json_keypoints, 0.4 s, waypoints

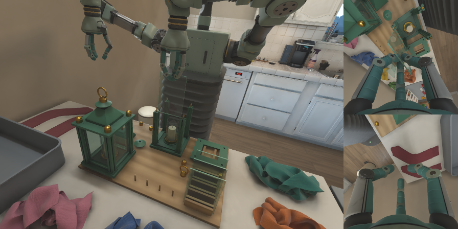R 370 -372 360, 0 0 -100, 55 -83 0, 34, tips 0 -25 146, 22 13 146, -22 13 146. L 423 -1 355, -1 0 -100, -100 1 1, 0, tips 0 9 146, 5 -4 146, -5 -4 146. Base. Camera 963 186 530, -83 -27 -50, -36 93 9
{"right": {"points": [370.1, -371.6, 480.3, 354.9, -349.0, 360.3, 385.0, -394.4, 360.3], "thumb": [0.0, -24.9, 146.2], "index": [22.3, 12.6, 146.3], "middle": [-21.6, 12.9, 146.3]}, "left": {"points": [424.0, -0.8, 475.1, 413.3, -0.5, 355.2, 433.3, -0.6, 355.1], "thumb": [0.0, 8.8, 145.9], "index": [5.0, -4.3, 145.8], "middle": [-5.5, -4.2, 145.7]}, "base": [0.0, 0.0, 0.000]}

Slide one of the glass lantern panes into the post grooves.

{"right": {"points": [369.9, -371.2, 480.5, 354.6, -348.6, 360.5, 384.8, -394.2, 360.5], "index": [22.5, 13.3, 146.3], "middle": [-21.9, 13.0, 146.4]}, "left": {"points": [423.8, -0.2, 466.7, 402.0, 0.0, 346.8, 444.0, -0.3, 346.6], "thumb": [0.0, -12.3, 132.8], "index": [-19.9, 11.6, 124.8], "middle": [18.6, 10.9, 125.3]}, "base": [0.0, 0.1, 0.000]}
